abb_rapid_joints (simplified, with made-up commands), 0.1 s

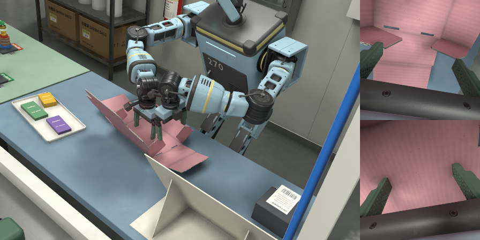R joints 112 11 -99 78 87 -79 67, 537 -22 15, 0 0 -100, 1 -100 0, 96. L joints 111 24 -80 80 92 -103 -33, 536 128 111, -19 0 -98, -98 -1 19, 110. Torso joints 401. Base. Camera 1375 912 933, -62 -55 -56, -72 68 12
T_ROB_R: MoveAbsJ [112.5,11.4,-99.0,78.0,87.4,-79.3,66.6], v10, fine, tool0;
T_ROB_R: g_MoveTo 96.1;
T_ROB_L: MoveAbsJ [110.9,24.2,-79.8,80.3,92.2,-102.8,-33.0], v10, fine, tool0;
T_ROB_L: g_MoveTo 109.5;
Set_torso [400.5];
Set_base [0.0,0.0,0.0];

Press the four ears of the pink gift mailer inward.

T_ROB_R: MoveAbsJ [111.0,11.2,-99.7,76.8,86.8,-77.8,65.4], v100, fine, tool0;
T_ROB_L: MoveAbsJ [111.3,24.6,-82.4,80.8,95.7,-102.5,-32.8], v150, fine, tool0;
T_ROB_L: g_MoveTo 109.7;
Set_torso [399.3];
Set_base [0.1,0.0,0.0];
